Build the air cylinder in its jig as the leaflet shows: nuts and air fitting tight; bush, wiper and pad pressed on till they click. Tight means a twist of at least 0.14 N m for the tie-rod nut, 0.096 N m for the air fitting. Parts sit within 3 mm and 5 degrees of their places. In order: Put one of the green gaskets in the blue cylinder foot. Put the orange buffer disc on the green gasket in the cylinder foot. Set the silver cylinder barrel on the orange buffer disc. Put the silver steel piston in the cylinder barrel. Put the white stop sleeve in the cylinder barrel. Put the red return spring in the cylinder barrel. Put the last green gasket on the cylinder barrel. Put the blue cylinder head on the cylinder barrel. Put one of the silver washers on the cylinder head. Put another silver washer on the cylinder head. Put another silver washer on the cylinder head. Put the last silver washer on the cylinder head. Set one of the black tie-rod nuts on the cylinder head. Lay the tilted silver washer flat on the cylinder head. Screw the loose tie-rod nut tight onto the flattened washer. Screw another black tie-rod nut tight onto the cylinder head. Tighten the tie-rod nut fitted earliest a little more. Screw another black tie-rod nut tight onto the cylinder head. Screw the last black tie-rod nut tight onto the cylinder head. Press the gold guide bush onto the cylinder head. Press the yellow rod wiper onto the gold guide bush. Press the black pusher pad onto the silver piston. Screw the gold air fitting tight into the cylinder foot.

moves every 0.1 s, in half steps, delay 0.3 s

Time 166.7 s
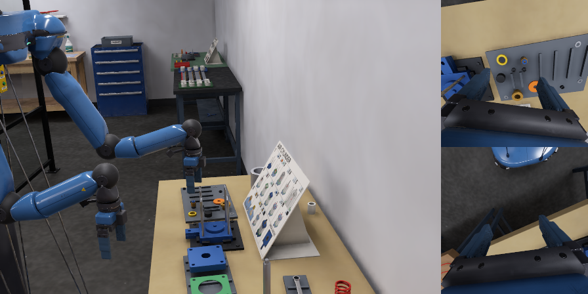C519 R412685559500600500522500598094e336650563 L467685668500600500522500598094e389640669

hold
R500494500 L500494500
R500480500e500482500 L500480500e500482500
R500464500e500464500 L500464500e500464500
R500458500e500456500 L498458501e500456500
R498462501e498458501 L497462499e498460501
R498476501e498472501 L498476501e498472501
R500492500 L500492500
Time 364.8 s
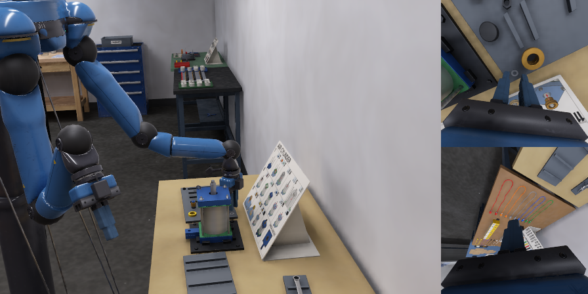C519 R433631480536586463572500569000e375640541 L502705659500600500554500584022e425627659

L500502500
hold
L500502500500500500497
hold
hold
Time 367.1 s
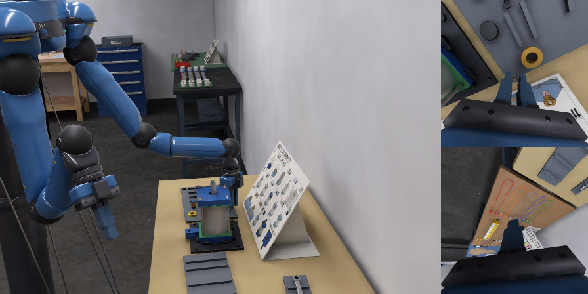C519 R433631480536586463572500569000e375640541 L503698658501600500553500585016e423628659

L530426440501494502500
L526432430500494500500
L518438424
L506444417498496501500
L495448415498494501500
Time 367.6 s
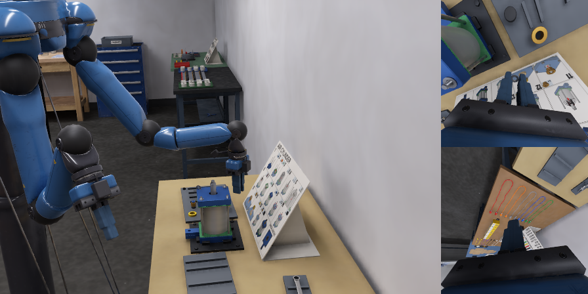C519 R433631480536586463572500569000e375640541 L510678645501600500550499587015e430623653

L479456413500494500500
L468462414500494500500
L456474421500494500500
L451484432
L458498453498498501500
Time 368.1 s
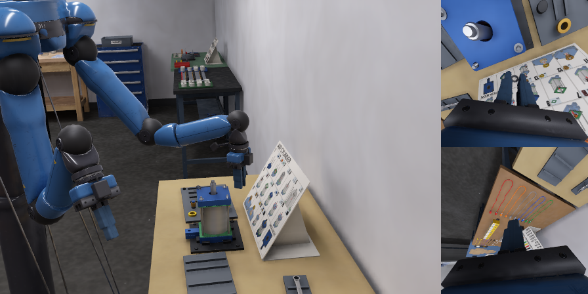C519 R433632480536586463572500569000e375640541 L507665621501600500545499589015e431621643

L472506475498498501500
L486506490
hold
L500500500
hold
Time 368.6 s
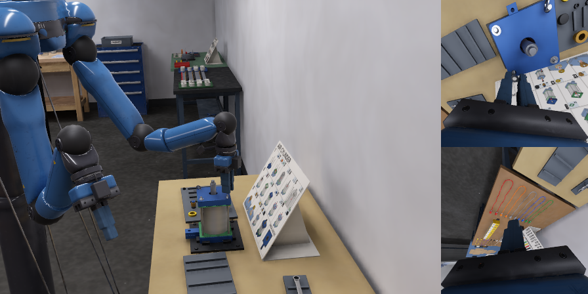C519 R433632480536586463572500569000e375640541 L498664610501600500543500590015e426623639

L500500500
L500504500
L500508500
L498510501
L498510501
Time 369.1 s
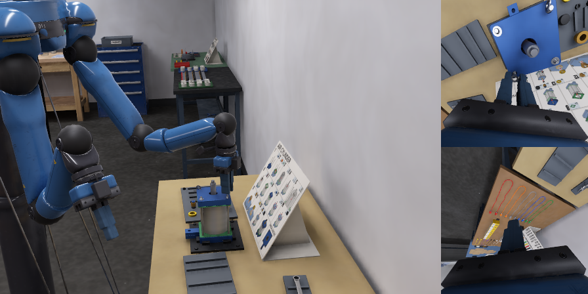C519 R433632480536586463572500569000e375640541 L498664610501600500543500590015e426624639

L500510500
L500510500
L500508500
L500508500
L500508500
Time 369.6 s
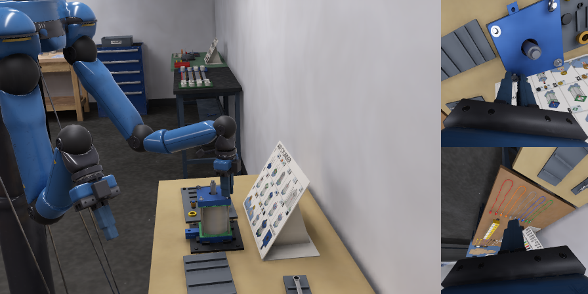C519 R433631480536586463572500569000e375640541 L498667610501600500543500590015e425624639

hold
hold
hold
L500500500500500500507
hold
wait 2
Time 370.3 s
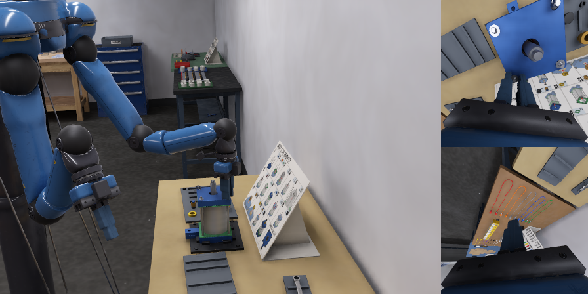C519 R433631480536586463572500569000e375640541 L498669610501600500543500590015e425624640

L500490500
L498470501
L498454501
L500452500
L500462500
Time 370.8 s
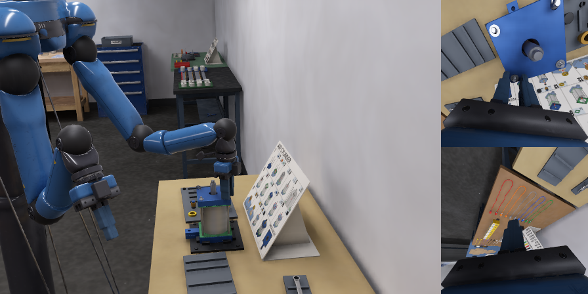C519 R433631480536586463572500569000e375640541 L498667610501600500543500590022e425624639

L500480500
hold
hold
hold
B499505503
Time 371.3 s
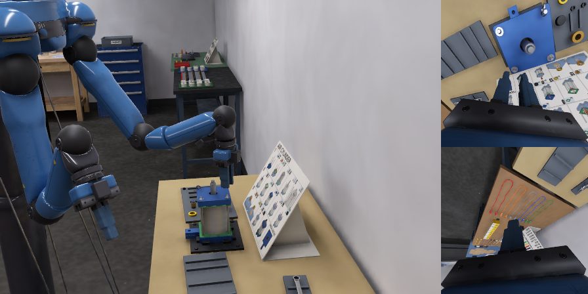C519 R433631480536586463572500569000e375640541 L498658610501600500543500590022e427623639

B498516508
B497528514
B496537519
B495544523
B494550525
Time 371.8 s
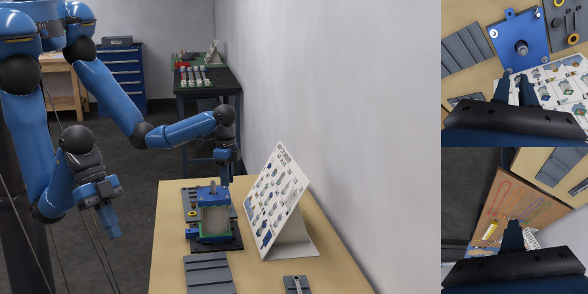C519 R435632484536586464571499570000e376640544 L498658615501600501542499591022e427623643

B493552526
B493550526
B494544524
B496537520
B497529515
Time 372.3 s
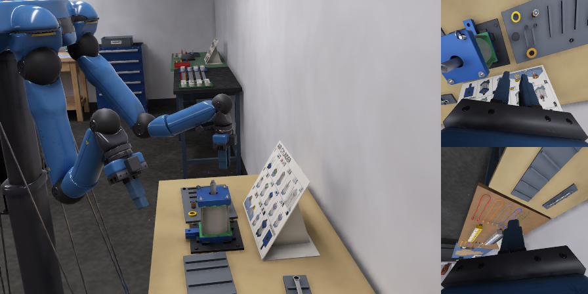C519 R446631525540586467564500577000e381640578 L496659661500600500532500595022e421623681

B498519510
hold
hold
hold
hold
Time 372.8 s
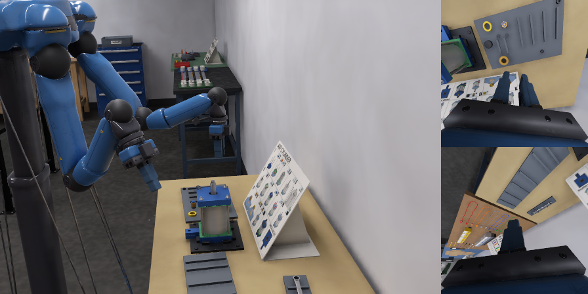C519 R450631544541586469560500580000e382640593 L492658683501600499527501596022e417623698

hold
hold
hold
L499500503
hold
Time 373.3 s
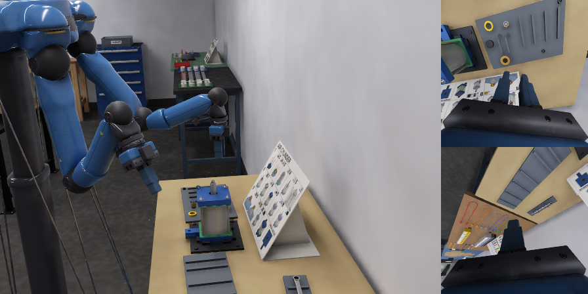C519 R450632542541586470560500580000e382640592 L492658681501600500528500596022e417623698

hold
L486512511
L469528530500502500500
L453544549500504500500
L444554560500504500500
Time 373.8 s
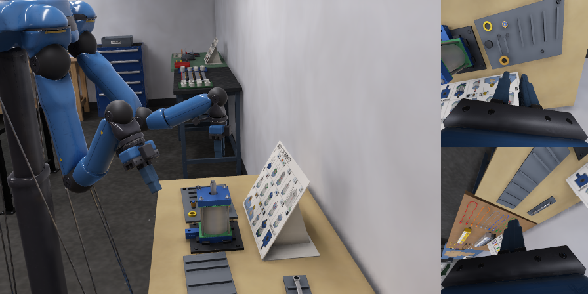C519 R450632542541586470560500580000e382640592 L491659682501600500528500596022e416624698

L437560565500504500500
L438560562500506500500
L438558562501506502500
L438560562501506502503
L438560562500506500500
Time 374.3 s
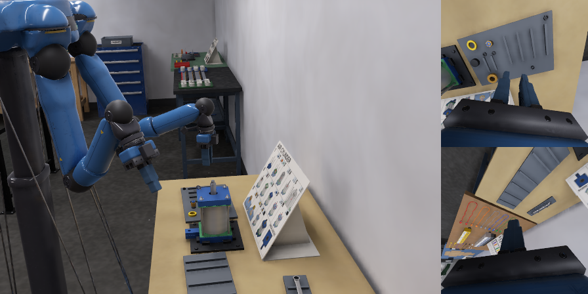C519 R450631542541586470560500580000e382640592 L478673696501600500531500595022e403632704

L438560562500506500500
L438558562500506500500
L443556559500504500496
L454544547503504501500
L469530532503502501500
